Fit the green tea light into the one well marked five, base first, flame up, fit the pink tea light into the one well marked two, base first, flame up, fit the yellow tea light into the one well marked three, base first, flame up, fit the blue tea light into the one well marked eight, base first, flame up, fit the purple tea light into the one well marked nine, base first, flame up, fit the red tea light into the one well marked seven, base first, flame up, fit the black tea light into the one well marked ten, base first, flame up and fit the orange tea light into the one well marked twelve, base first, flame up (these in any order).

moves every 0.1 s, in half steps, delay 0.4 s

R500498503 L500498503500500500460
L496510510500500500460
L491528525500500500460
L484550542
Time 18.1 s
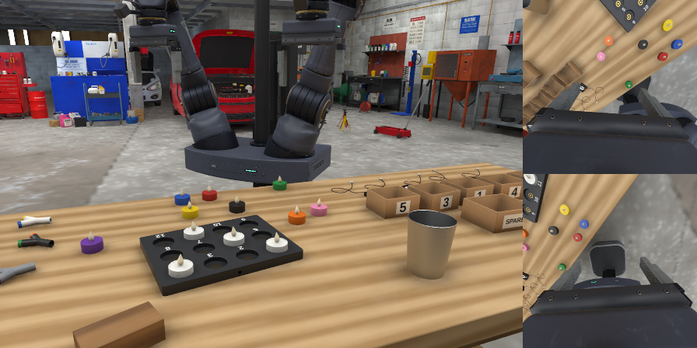C516 R436511484500600500410500543110e424450562 L526511452500600500410500543110e559449523

L479570556
L474582565500500500460
L473588569500500500468
L471590571
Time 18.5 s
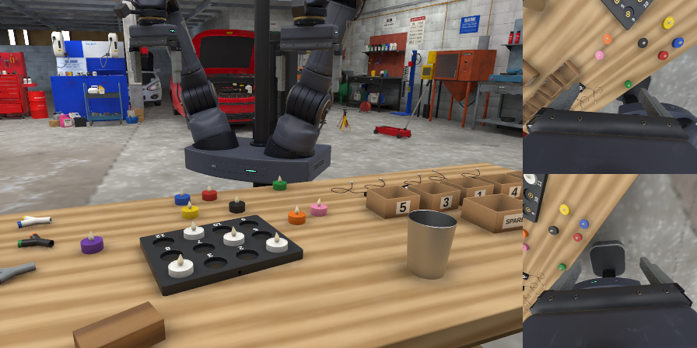C516 R436510484500600500410500543110e424450562 L525515455500600501410500543103e560449524

L473590572
L474590568
L475590564
L478596558
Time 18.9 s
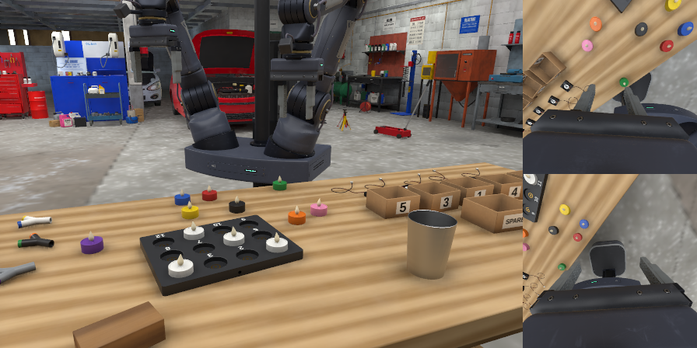C516 R436510484500600500410500543110e424450562 L520532467501600500410500543049e562449528

L483594546
L489582530
L495564517
L499538507
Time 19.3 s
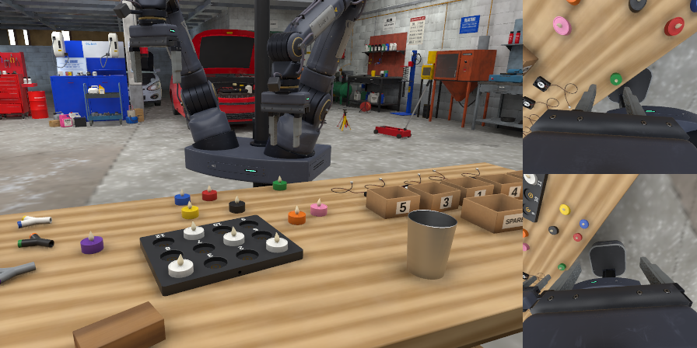C516 R436510484500600500410500543110e424450562 L515551481501600500410500543049e561449527

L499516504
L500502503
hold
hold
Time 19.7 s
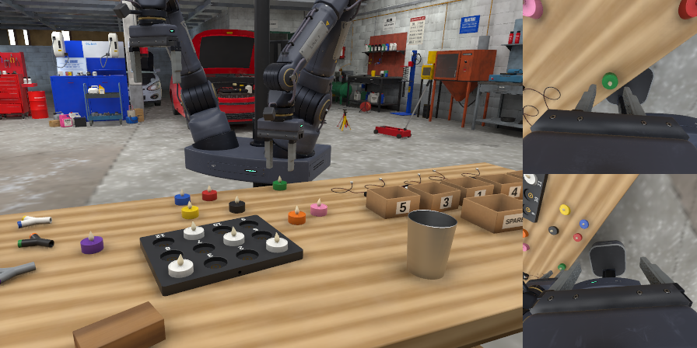C516 R436510484500600500410500543110e424450562 L513567486501600501410500543049e555449517

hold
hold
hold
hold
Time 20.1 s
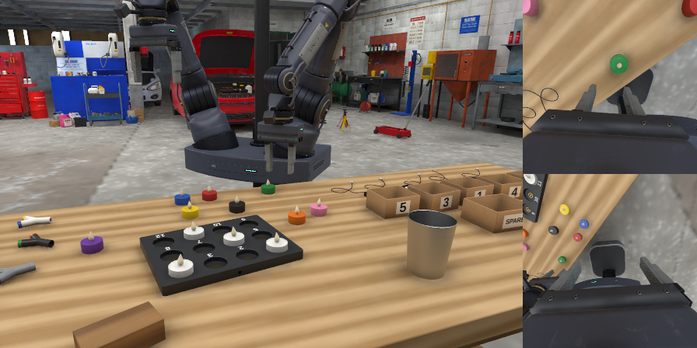C516 R436510484500600500410500543110e424450562 L513568486500600501410500543049e554450515

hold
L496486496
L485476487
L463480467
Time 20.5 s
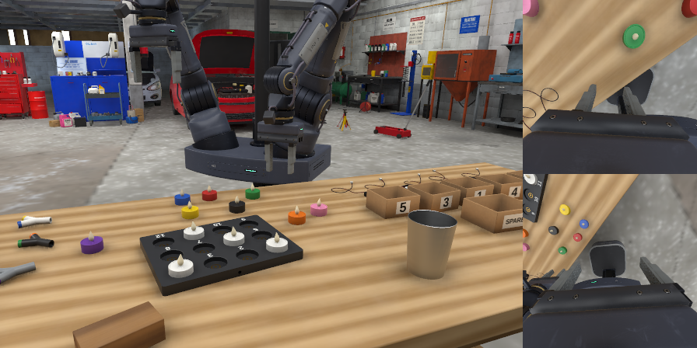C516 R436510484500600500410500543110e424450562 L513568486500600501410500543049e554450515

L443492446
L433502437
L437506441
L452512457
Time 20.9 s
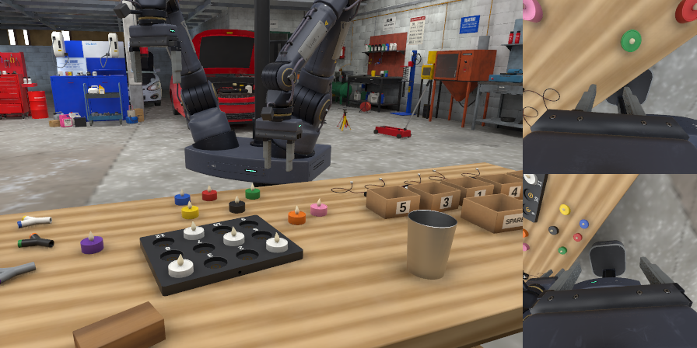C516 R436510484500600500410500543110e424450562 L511565484500600500410500543049e555450516

L470518473
L487512488
L496504496
hold
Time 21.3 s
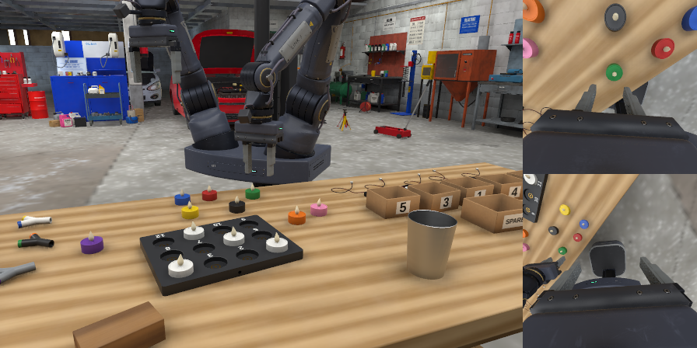C516 R436511484500600500410500543110e424450562 L498566472501600501410500543049e546453504

hold
L501522501
L501542501
L503546503
L500530503
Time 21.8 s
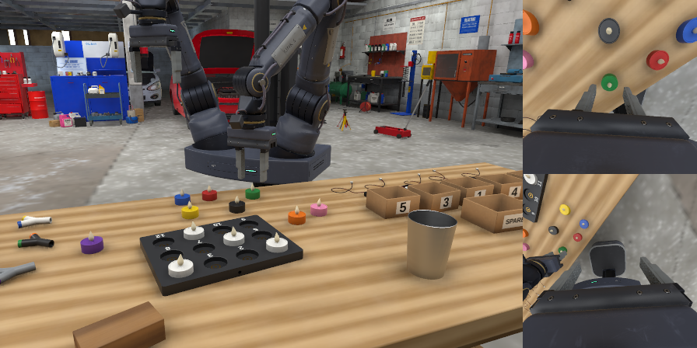C516 R436510484500600500410500543110e424450562 L495568469501600501410500543049e542455500

L500514503
hold
hold
hold
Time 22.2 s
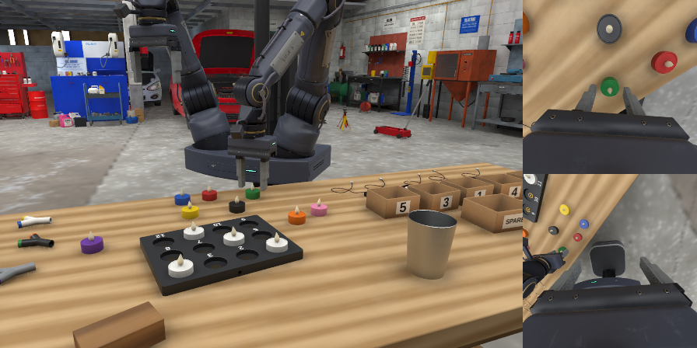C516 R436510484500600500410500543110e424450562 L495575469501600501410500543049e539457496

L500498503500500500460
L500498503500500500460
L500500503500500500460
hold
L501498501500500500460
L501498501500500500464
hold
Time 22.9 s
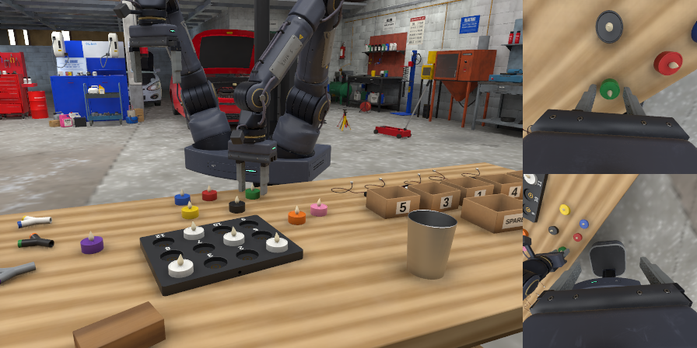C516 R436510484500600500410500543110e424450562 L495577469500600501410500543049e538458495

hold
hold
hold
hold
hold
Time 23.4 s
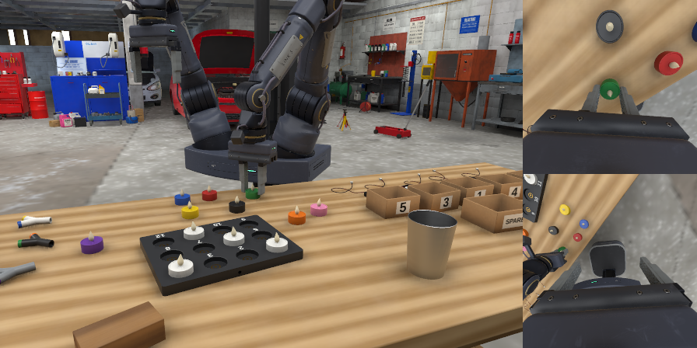C516 R436510484500600500410500543110e424450562 L495577469500600501410500543035e538458495

L500476500
L501450493
L504434466
L507436436
L509456406500500500500
L511480392
L514496383
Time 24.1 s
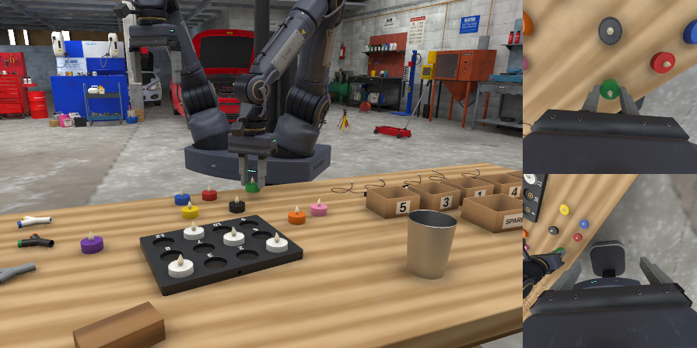C516 R436510484500600500410500543110e424450562 L495571468500600501410500543035e540456497

L512500382
L513500380
L514498386
L512500387
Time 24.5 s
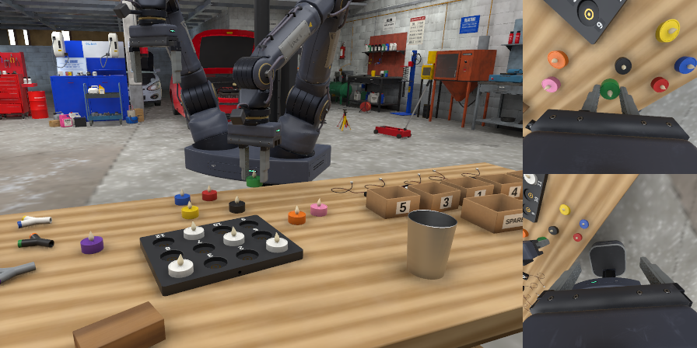C516 R436510484500600500410500543110e424450562 L497563448500600501410500543035e542458495

L510504393
L508514413
L508522434
L504524466
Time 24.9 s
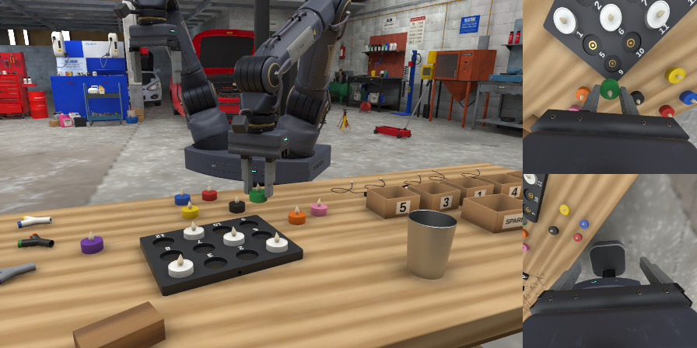C516 R436510484500600500410500543110e424450562 L499563424500600501410500543035e538467483

L501522487
L500514500
L500504503
hold
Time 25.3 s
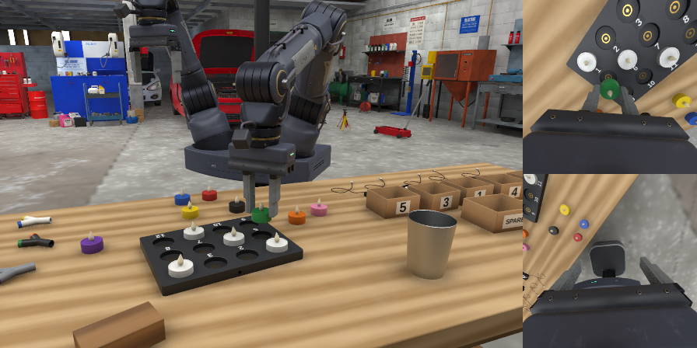C516 R436510484500600500410500543110e424450562 L501567407500600501410500543035e534479473

hold
hold
hold
hold
L499498504
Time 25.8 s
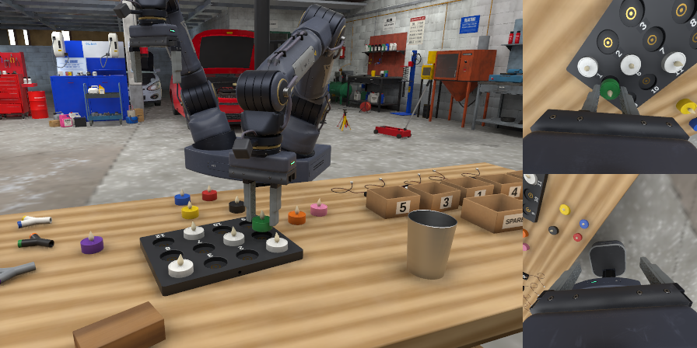C516 R436510484500600500410500543110e424450562 L501569406500600501410500543035e534481471

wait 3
L500508503
L500518500
L501522501
L500516500
L500514503
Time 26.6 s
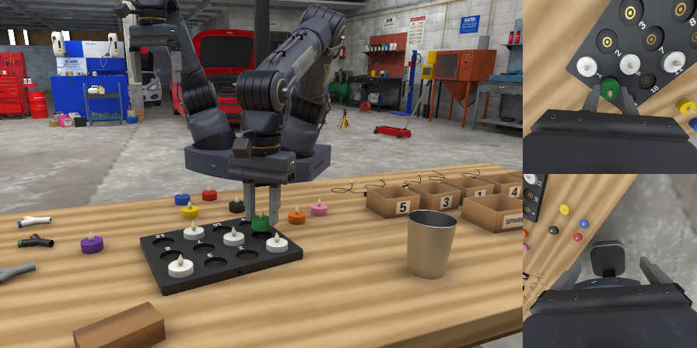C516 R436510484500600500410500543110e424450562 L501569407500600501410500543035e534481472

L500512503
L500506503
hold
hold
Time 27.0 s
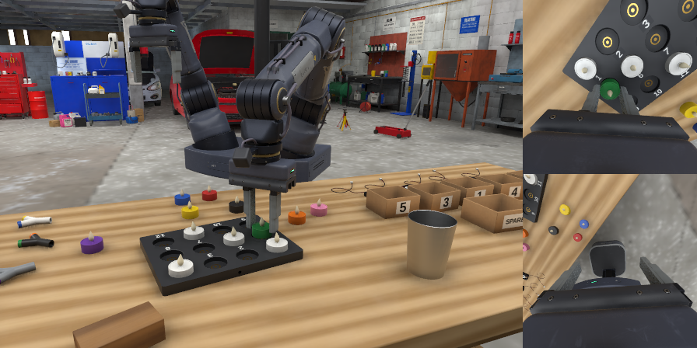C516 R436510484500600500410500543110e424450562 L501573406500600501410500543035e533483470

L500500503500500500514
L500498503
hold
hold
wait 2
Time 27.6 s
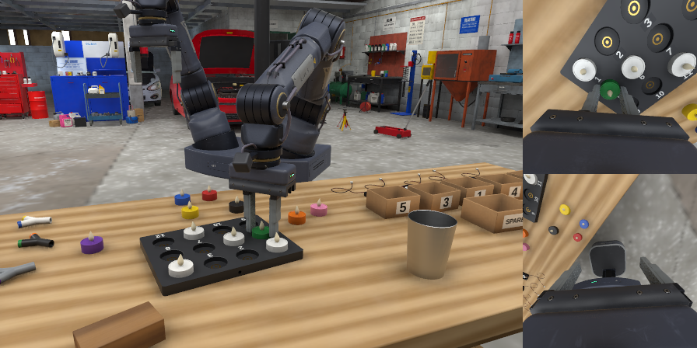C516 R436510484500600500410500543110e424450562 L501575406500600501410500543035e533484470

hold
L499478501497500500500
L502458504496502502500
L517448523490504505500e536452532
L534452546485506508500e558432555
L549464568481506510500e569422573
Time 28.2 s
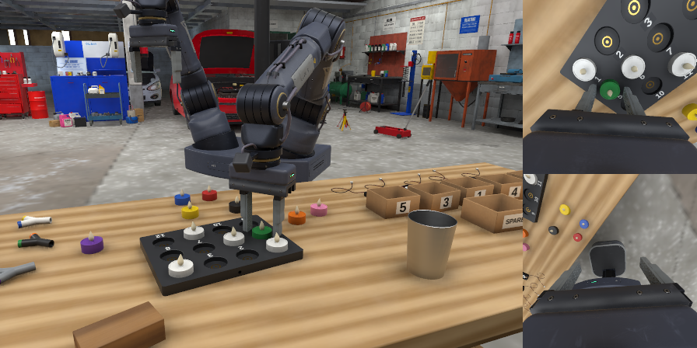C516 R436510484500600500410500543110e424450562 L501575407500600501410500543049e533483470

L555482576479506511500
L555498576481506510500
R499500501 L552506571484506509500
L538514556488506508500
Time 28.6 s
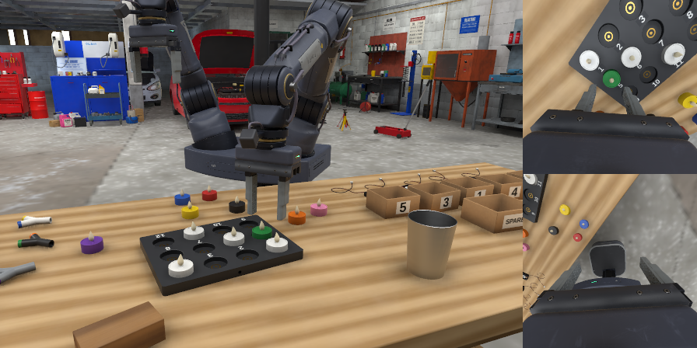C516 R436510484500600500410500543110e424450562 L504566410497600494411500545049e540474477

L525518536490504505500
L511514518495502503500
hold
L500498503
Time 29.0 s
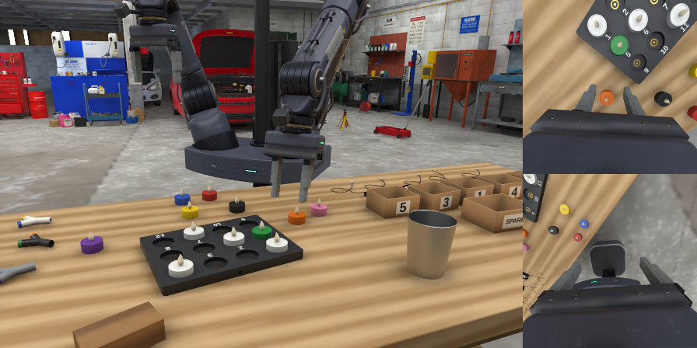C516 R436510484500600500410500543110e424450562 L515565425489598481413500549049e552462492

hold
L500502503
L499522501
L499542501
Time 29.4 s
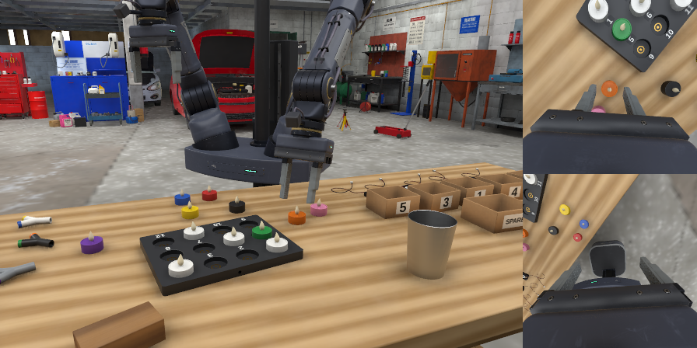C516 R436511484500600500410500543110e424450562 L519568430486596476414500551049e555460496

L500542503
L500528503
L500512503
hold
hold
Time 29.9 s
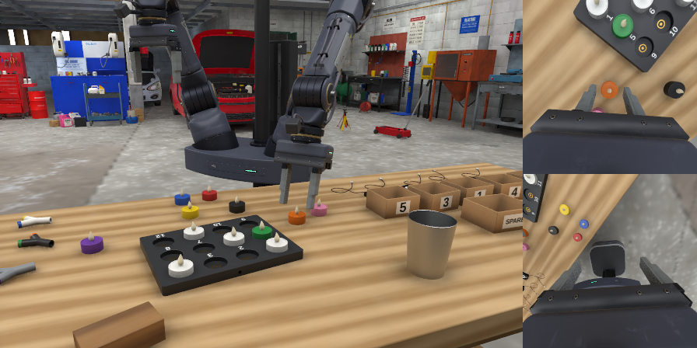C516 R436510484500600500410500543110e424450562 L518572430486596477414500551049e555461493

L500498503500500500460
L500498503500500500460
L499498501500500500460
hold
L499498501500500500464
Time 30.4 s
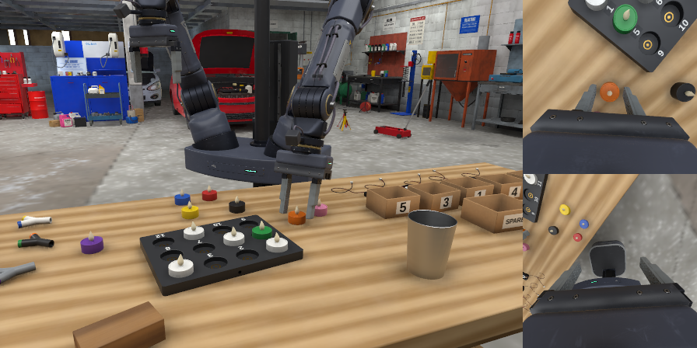C516 R436510484500600500410500543110e424450562 L518576430486596477414500551049e554463491

hold
hold
hold
hold
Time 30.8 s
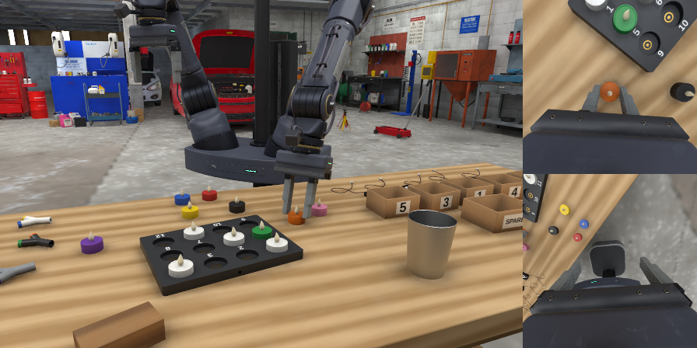C516 R436511484500600500410500543110e424450562 L518576430486596477414500551035e554463491

hold
L499476501
L493454499
L472436489
L449436476
L424452462
L407476454
L401494451
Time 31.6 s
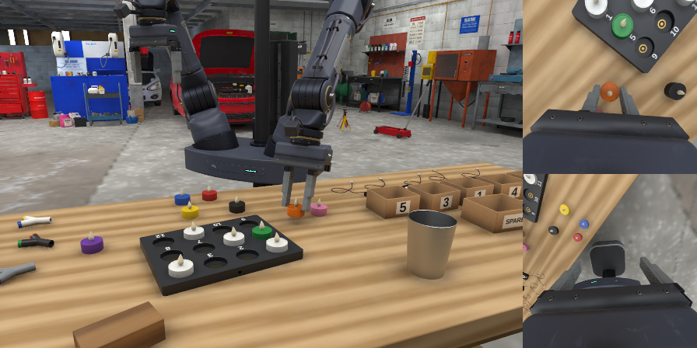C516 R436510484500600500410500543110e424450562 L518570429486596477414500551035e554461493

L398498452
L403498453
L401498451
L401498451
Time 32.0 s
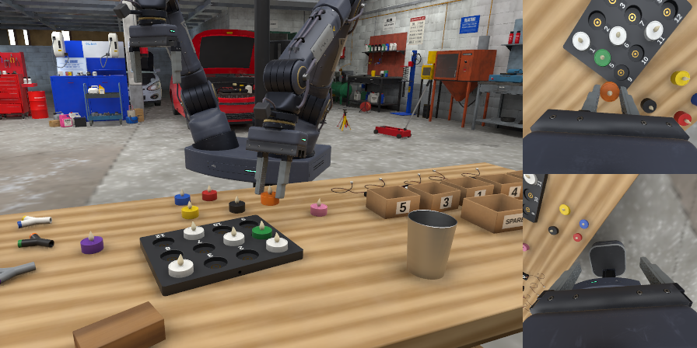C516 R436511484500600500410500543110e424450562 L501563421486596477414500551035e548462490

L401500451
L403500453
L408504455
L424512464
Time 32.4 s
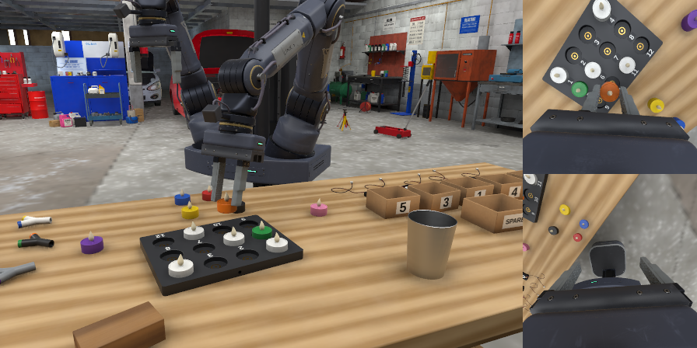C516 R436510484500600500410500543110e424450562 L481563411487596477414500551035e534470481

L445522475
L472526486
L491522495
L500512500
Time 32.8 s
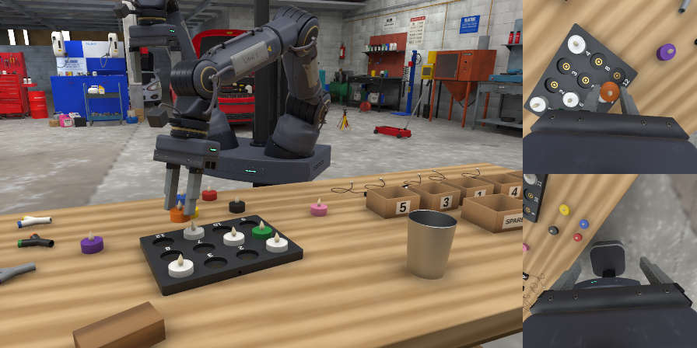C516 R436511484500600500410500543110e424450562 L462563401487596477414500551035e519481474

hold
hold
hold
hold
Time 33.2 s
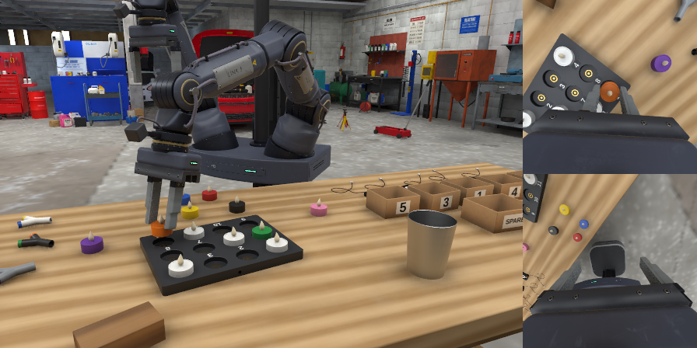C516 R436511484500600500410500543110e424450562 L456568399486596477414500551035e512489471

hold
L503498503
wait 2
L501498501
hold
L501500501
